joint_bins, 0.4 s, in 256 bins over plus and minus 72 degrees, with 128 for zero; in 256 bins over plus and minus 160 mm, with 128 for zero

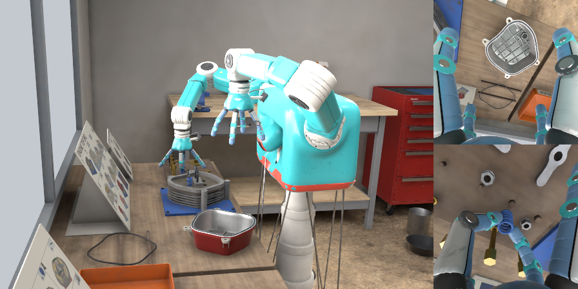R joints 92 66 -103 116 93 -64 -13, 406 -266 881, -2 -1 -100, 22 98 -1, 14, tips 0 -15 123, 88 0 115, 0 13 123, -88 0 115. L joints 115 81 -76 129 -53 93 -132, 299 240 1140, -1 1 -100, -90 43 1, 126, tips 0 73 123, 73 0 123, 0 -73 123, -73 0 123. Torso joints 429. Base. Camera 600 1528 1469, -18 -95 -26, -98 17 3

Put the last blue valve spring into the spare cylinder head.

136 114 135 127 135 121 155 0 128 128 128 126 128 129 128 128 128 130 128 129 128 128 128 128 128 128 128 255 128 128 128 128 128 128 128 128 128 128 128 128 128 128 128 128
